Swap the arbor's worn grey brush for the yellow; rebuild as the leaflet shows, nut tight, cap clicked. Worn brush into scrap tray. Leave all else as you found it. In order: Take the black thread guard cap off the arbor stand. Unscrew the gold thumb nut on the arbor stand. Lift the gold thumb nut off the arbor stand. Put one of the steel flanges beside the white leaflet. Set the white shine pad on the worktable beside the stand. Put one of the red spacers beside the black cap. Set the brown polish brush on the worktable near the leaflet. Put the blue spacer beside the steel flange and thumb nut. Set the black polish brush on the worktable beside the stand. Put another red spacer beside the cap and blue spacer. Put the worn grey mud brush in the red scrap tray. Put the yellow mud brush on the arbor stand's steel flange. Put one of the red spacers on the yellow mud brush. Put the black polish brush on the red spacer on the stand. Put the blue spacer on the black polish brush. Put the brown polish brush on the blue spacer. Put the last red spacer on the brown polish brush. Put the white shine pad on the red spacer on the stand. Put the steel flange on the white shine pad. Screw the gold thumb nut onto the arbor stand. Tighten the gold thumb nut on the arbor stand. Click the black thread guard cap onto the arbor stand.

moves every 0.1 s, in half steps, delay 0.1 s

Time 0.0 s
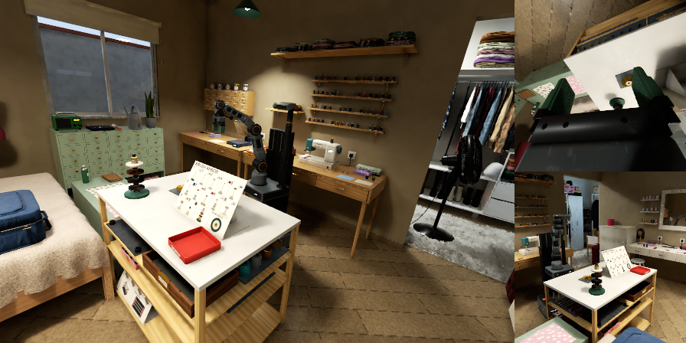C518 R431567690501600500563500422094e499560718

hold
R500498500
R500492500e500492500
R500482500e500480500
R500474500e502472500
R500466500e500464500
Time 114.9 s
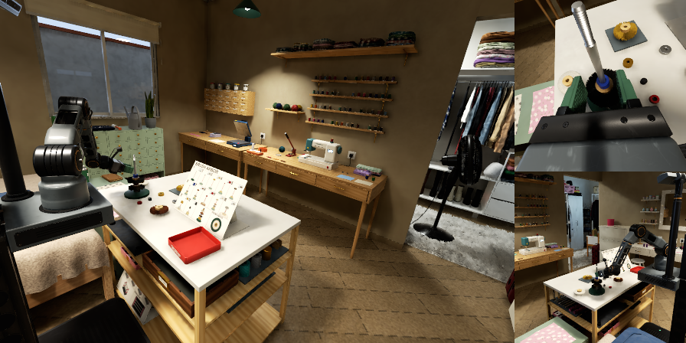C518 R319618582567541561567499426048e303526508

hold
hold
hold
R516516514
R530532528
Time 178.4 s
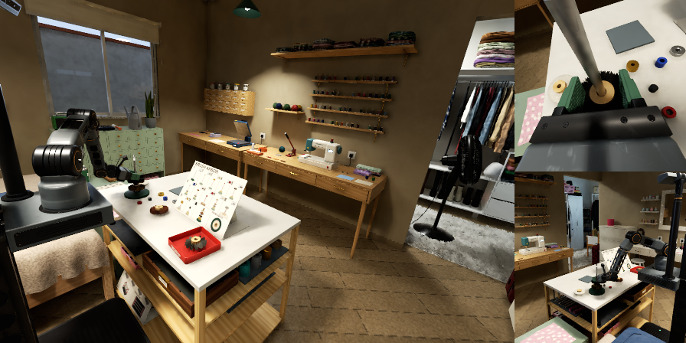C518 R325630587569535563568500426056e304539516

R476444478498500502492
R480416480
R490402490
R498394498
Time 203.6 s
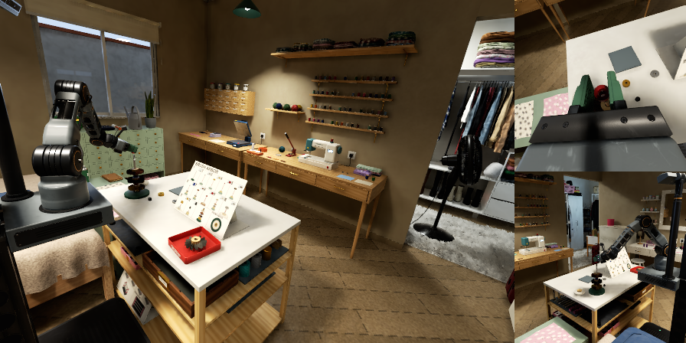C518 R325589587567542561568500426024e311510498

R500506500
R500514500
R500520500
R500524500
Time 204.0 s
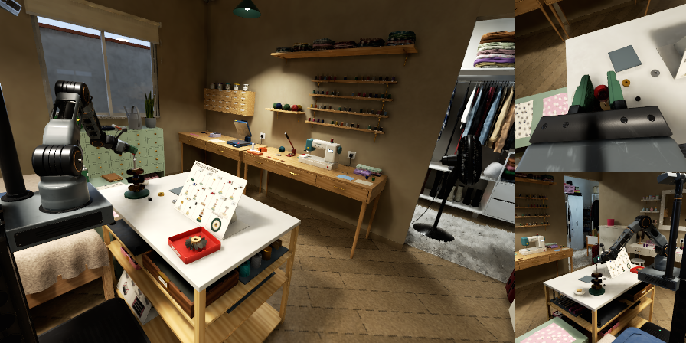C518 R325591587567542561568499426024e311511498

R500532500
R500540500
R500546500
R500548500
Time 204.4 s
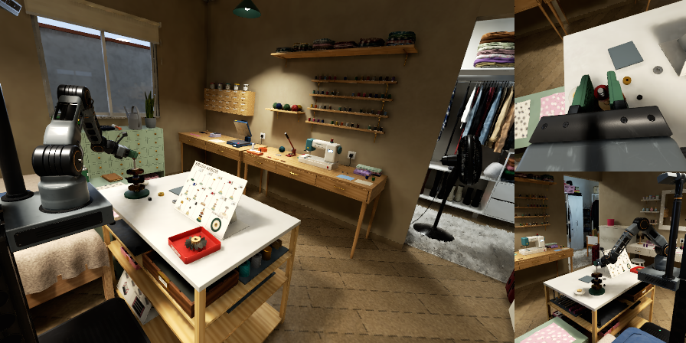C518 R325598587567542561568500426024e310514502

R500554500
R500558500
R500548500
R500532500
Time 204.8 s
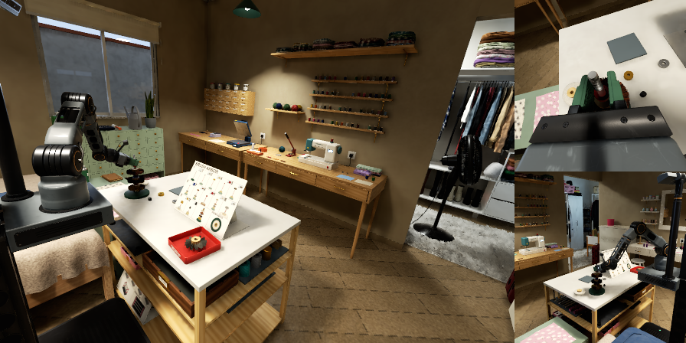C518 R325611588567542561568499426024e308521507

R502516498
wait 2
R500504500
R500504500500500500520
hold
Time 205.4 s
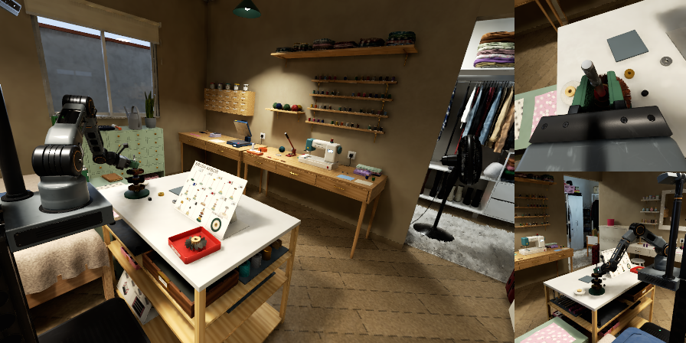C518 R325613587567541562568500426024e307524509

hold
hold
hold
hold
hold
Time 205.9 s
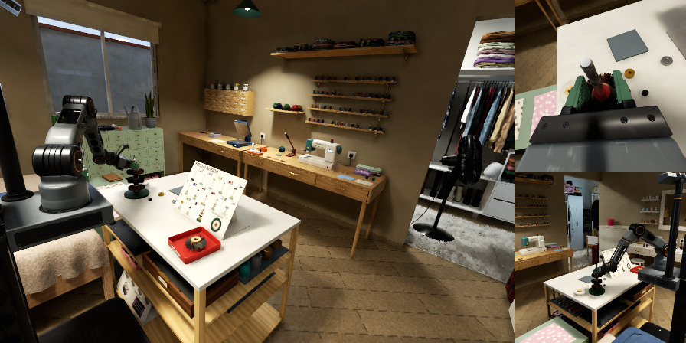C518 R325614588567541562568500426044e307525509

hold
R486474486
R466454474500500500516
R436462467500498500500
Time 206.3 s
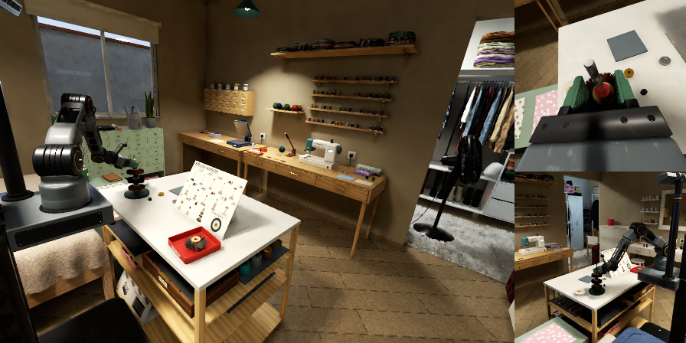C518 R323610586567541562568500426044e307523508

R414486469500496500500
R402498471502494500500
R400502469502494498500
R402506473500494498500
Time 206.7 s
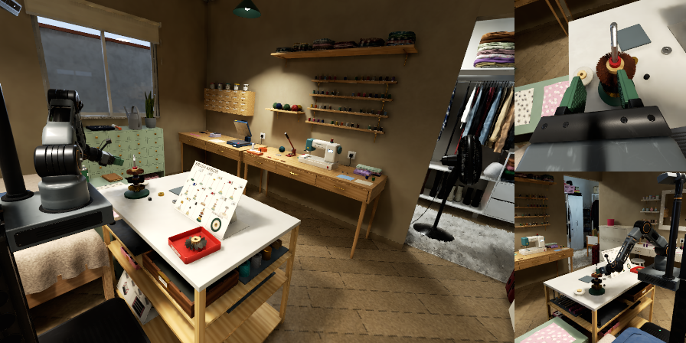C518 R303607579565540565570500429056e299519501

R404514483500494498500
R426534509502492498500
R456552537502488500500
R497558560502490500500
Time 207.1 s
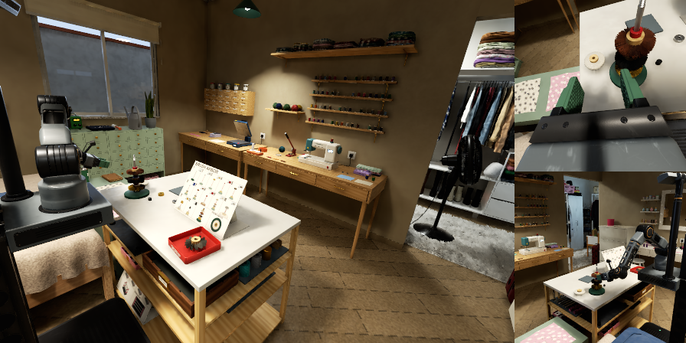C518 R285612578562539569574500433060e288526500

R533556572502492498500
R549556577502492498500
R553554575502492500500
R555552573500492500500
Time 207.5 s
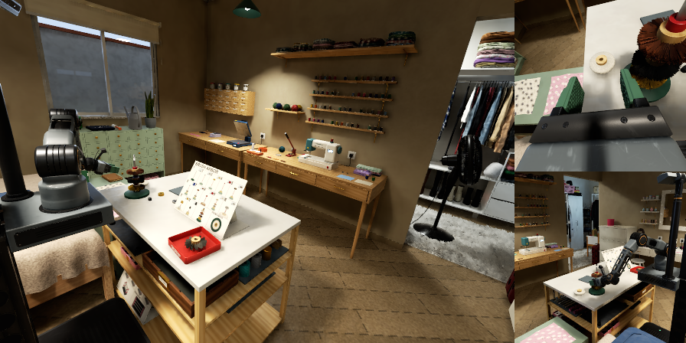C518 R291625594558537572578500438060e289540509

R557552575500494500500
R557554575502494500500
R553552571502492500500
R543540559502494498500
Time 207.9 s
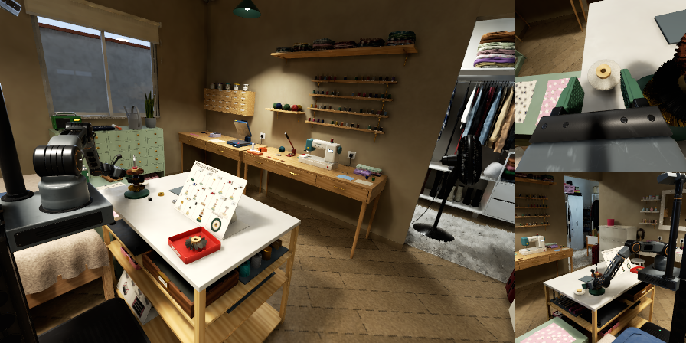C518 R303637610555537575581500441060e297555517

R533528542502496498500
R520516524
R510506510
hold
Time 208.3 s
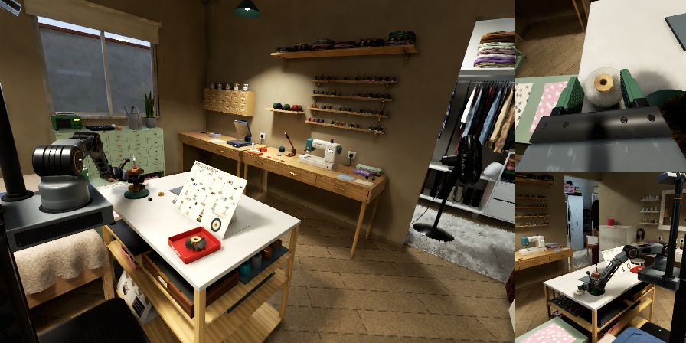C518 R309642617553536577582500443060e302566521

hold
hold
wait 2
R512516516
R524532532
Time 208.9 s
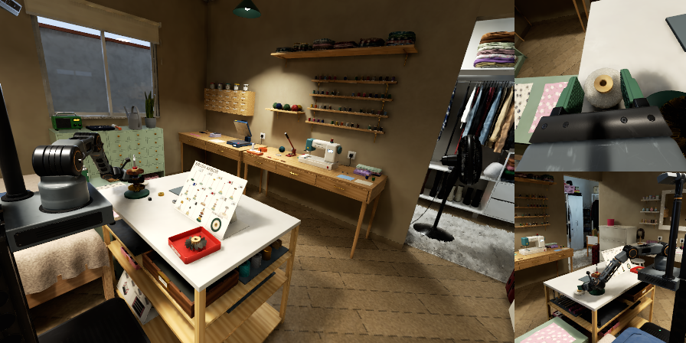C518 R309642618553535577582500443060e303566521

R524538530
R516532522
R508518510
hold
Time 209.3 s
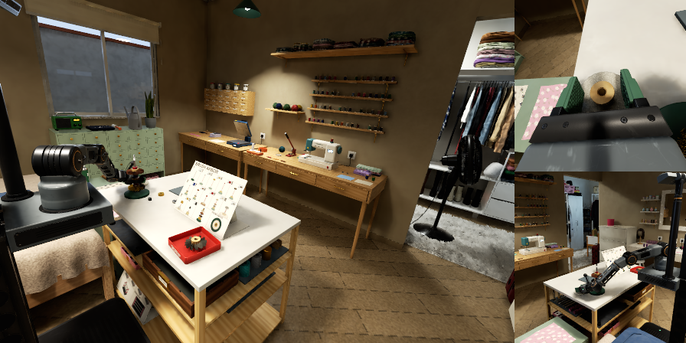C518 R314650624553536577582500443060e306580521

R500500500
R500500500500500500460
R500500500500500500460
R500500500500500500460
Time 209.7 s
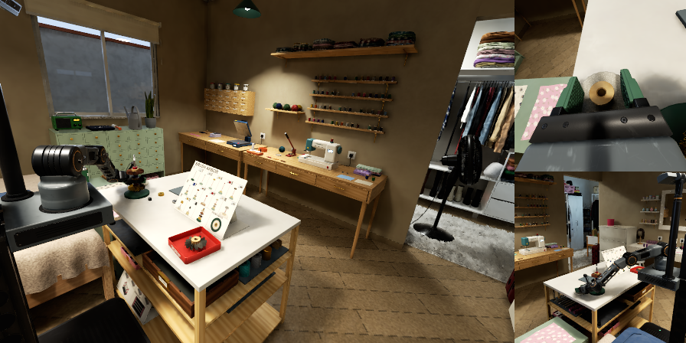C518 R314650624553536577582500443060e306582520

hold
R500500500500500500460
R500500500500500500460
R500500500500500500490
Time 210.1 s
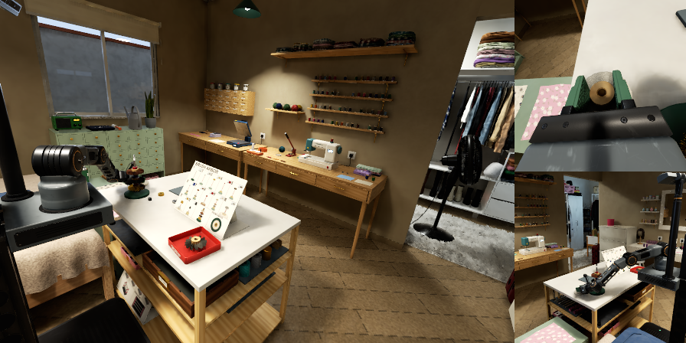C518 R314650624553536577582500443038e306582520

R500500500500500500490
R500500500500500500490
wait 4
R500470498
R500438498
R496412492500502502500
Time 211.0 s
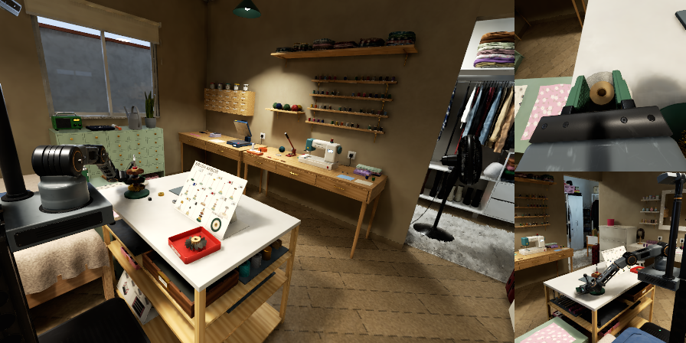C518 R314648624553536577582499443038e306578521

R494404486500506502500
R492398484500508500500
R490400482500508500500
R490400480500508500500
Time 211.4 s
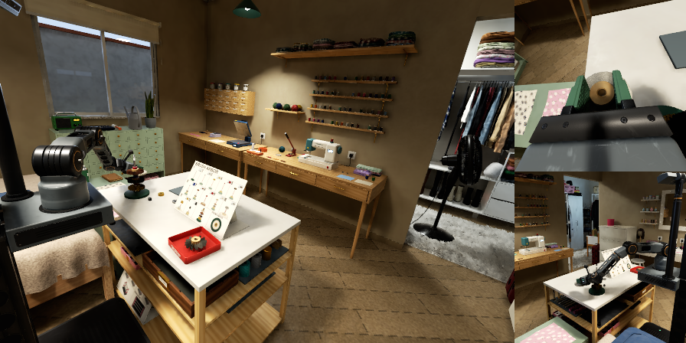C518 R312628621555536575581500441038e305556521

R490400478500508500500
R490400478500508500500
R492400478500508500500
R500404468498508500500
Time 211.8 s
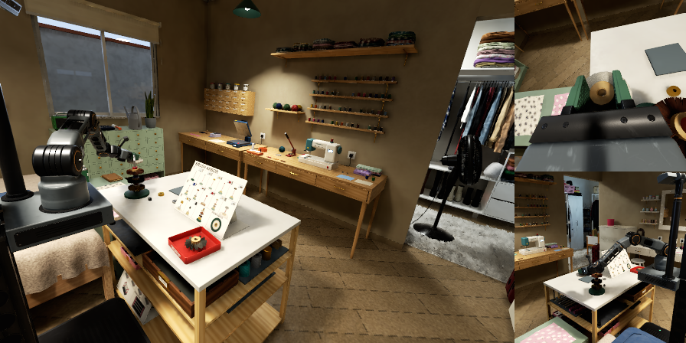C518 R310606617559536572577501437038e304538515

R511410456500510500500
R525426442500510498500
R537444430500510498500
R549466421500510500500
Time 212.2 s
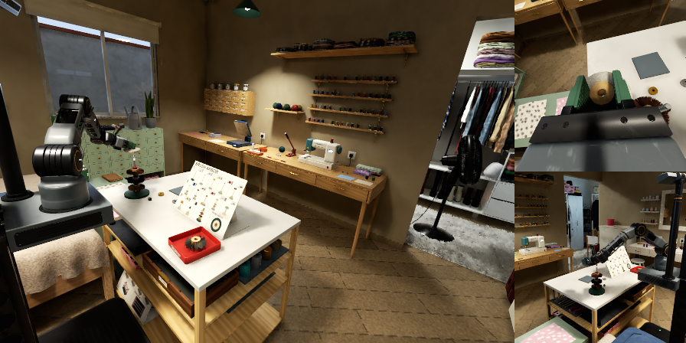C518 R312587607564536568573500432038e305522507

R555484421500510500500
R549498435500508500500
R537502452500506500500
R520502474
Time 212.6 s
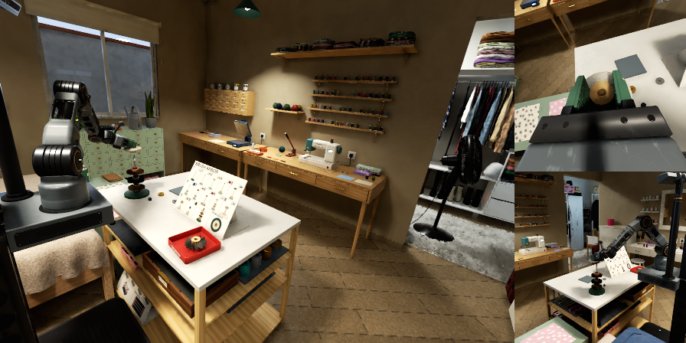C518 R322582591568536565569500428038e310510497

hold
hold
R500500500
R500500498
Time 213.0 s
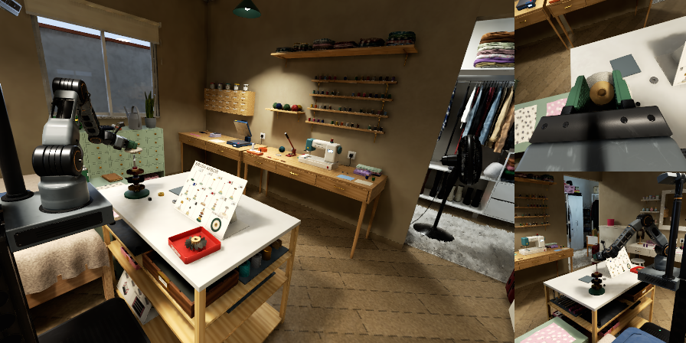C518 R325582587569536563568500427038e311508496

R500504498
R502510500
R502520500
R500526500
